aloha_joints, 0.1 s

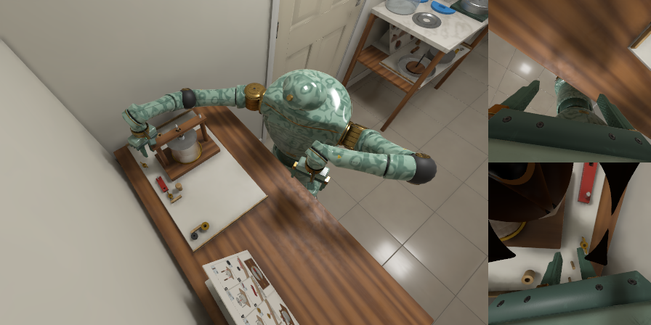R joints 108 62 -56 69 131 -142 -30, 602 -523 84, 16 -1 -99, 99 -4 16, 29. L joints 158 39 -107 128 157 -97 110, 400 139 93, 0 0 -100, 1 -100 0, 110. Torso joints 130. Base. Camera 886 148 1004, -42 -26 -87, -50 87 -2
[2.750, 0.683, -1.875, 2.226, 2.743, -1.700, 1.917, 1.00, 1.890, 1.084, -0.982, 1.202, 2.281, -2.474, -0.521, 0.26, 0.130, 0.000, 0.000, 0.000]

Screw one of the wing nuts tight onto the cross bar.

[2.749, 0.683, -1.875, 2.226, 2.742, -1.700, 1.916, 1.00, 1.932, 0.998, -0.968, 1.049, 2.221, -2.497, -0.585, 0.26, 0.130, 0.000, 0.000, 0.001]
